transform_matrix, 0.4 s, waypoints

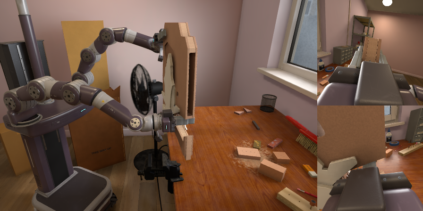R 806 25 191, 85 53 1, 53 -85 2, 0. L 646 177 510, 63 -70 34, -75 -66 1, 41. Camera 1008 -677 562, -41 82 -39, 90 44 -1
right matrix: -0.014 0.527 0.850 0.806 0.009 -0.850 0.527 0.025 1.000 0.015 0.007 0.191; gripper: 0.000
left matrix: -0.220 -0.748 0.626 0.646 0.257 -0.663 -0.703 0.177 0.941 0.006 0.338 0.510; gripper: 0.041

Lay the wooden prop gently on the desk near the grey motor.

right matrix: -0.009 0.524 0.852 0.804 0.010 -0.852 0.524 0.027 1.000 0.013 0.002 0.171
left matrix: -0.223 -0.746 0.628 0.647 0.256 -0.666 -0.701 0.176 0.941 0.004 0.339 0.489; gripper: 0.001
